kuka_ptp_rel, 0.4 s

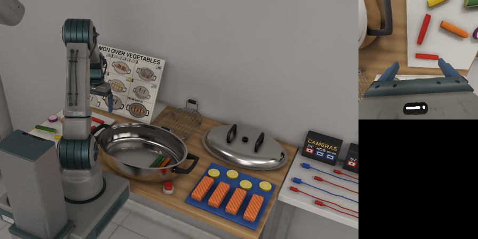R joints -25 28 1 108 -1 45 23, 488 213 100, -1 -1 -100, -8 100 -1, 106. Torso joints 561. Base. Camera -764 -697 1067, 77 32 -56, 41 -91 4

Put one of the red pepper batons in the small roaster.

PTP_REL {A1 -3.23, A2 5.32, A3 -1.59, A4 -3.21, A5 1.44, A6 -2.11, A7 8.99}
